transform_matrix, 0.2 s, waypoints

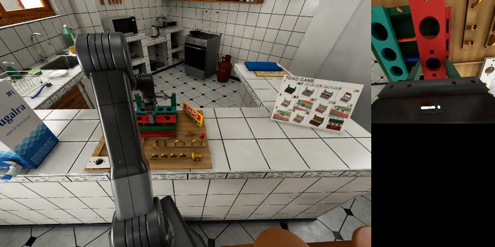R 564 -232 122, 0 0 -100, -86 51 0, 57. Base. Head -32 42. Camera -97 -46 675, 63 -39 -67, -53 -85 0
matrix: -0.511 -0.860 0.001 0.564 -0.860 0.511 0.002 -0.232 -0.002 0.000 -1.000 0.122; gripper: 0.057
base: 0.000 0.000 0.000
head: -0.555 0.734

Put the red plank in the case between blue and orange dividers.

matrix: -0.511 -0.860 0.001 0.564 -0.860 0.511 0.000 -0.232 -0.001 -0.001 -1.000 0.120; gripper: 0.047
